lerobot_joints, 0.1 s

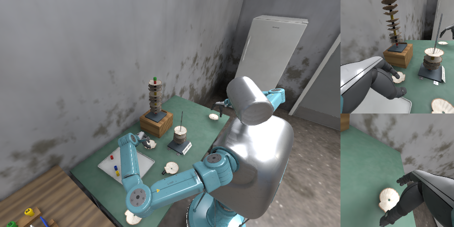R joints 89 100 -106 112 53 -32 56, 421 -510 88, 5 12 -99, 94 -35 1, 96, tips 15 -12 123, 24 105 125, 7 106 126. L joints 70 62 -60 99 106 -58 2, 508 224 197, -28 -42 -87, -84 55 0, 17, tips 15 -24 124, 15 -70 126, 6 -43 74. Torso joints 249. Base. Camera 5 625 930, 51 -60 -61, -74 -67 4
{"right_j1.pos": 89.4, "right_j2.pos": 99.6, "right_j3.pos": -106.4, "right_j4.pos": 111.5, "right_j5.pos": 52.6, "right_j6.pos": -32.0, "right_j7.pos": 56.3, "right_grip.pos": 100, "right_thumb_x.pos": 15.4, "right_thumb_y.pos": -11.9, "right_thumb_z.pos": 123.0, "right_index_x.pos": 23.6, "right_index_y.pos": 104.6, "right_index_z.pos": 124.7, "right_middle_x.pos": 6.8, "right_middle_y.pos": 105.8, "right_middle_z.pos": 125.7, "left_j1.pos": 70.4, "left_j2.pos": 62.5, "left_j3.pos": -59.7, "left_j4.pos": 98.5, "left_j5.pos": 106.5, "left_j6.pos": -58.3, "left_j7.pos": 1.8, "left_grip.pos": 18, "left_thumb_x.pos": 14.8, "left_thumb_y.pos": -24.2, "left_thumb_z.pos": 124.3, "left_index_x.pos": 15.1, "left_index_y.pos": -69.7, "left_index_z.pos": 125.7, "left_middle_x.pos": 6.3, "left_middle_y.pos": -43.5, "left_middle_z.pos": 74.3, "t1.pos": 249.1, "forward.pos": 0.0, "left.pos": 0.0, "turn_left.pos": 0.0}

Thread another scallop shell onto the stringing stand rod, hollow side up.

{"right_j1.pos": 88.4, "right_j2.pos": 99.2, "right_j3.pos": -107.3, "right_j4.pos": 108.9, "right_j5.pos": 52.0, "right_j6.pos": -29.7, "right_j7.pos": 56.6, "right_grip.pos": 100, "right_thumb_x.pos": 15.4, "right_thumb_y.pos": -11.5, "right_thumb_z.pos": 123.6, "right_index_x.pos": 23.7, "right_index_y.pos": 106.3, "right_index_z.pos": 124.5, "right_middle_x.pos": 6.7, "right_middle_y.pos": 106.0, "right_middle_z.pos": 125.7, "left_j1.pos": 64.5, "left_j2.pos": 68.2, "left_j3.pos": -58.3, "left_j4.pos": 97.3, "left_j5.pos": 109.2, "left_j6.pos": -54.1, "left_j7.pos": -3.0, "left_grip.pos": 18, "left_thumb_x.pos": 14.8, "left_thumb_y.pos": -24.5, "left_thumb_z.pos": 124.3, "left_index_x.pos": 14.8, "left_index_y.pos": -70.4, "left_index_z.pos": 126.3, "left_middle_x.pos": 6.2, "left_middle_y.pos": -43.4, "left_middle_z.pos": 74.2, "t1.pos": 249.1, "forward.pos": 0.0, "left.pos": 0.0, "turn_left.pos": 0.0}
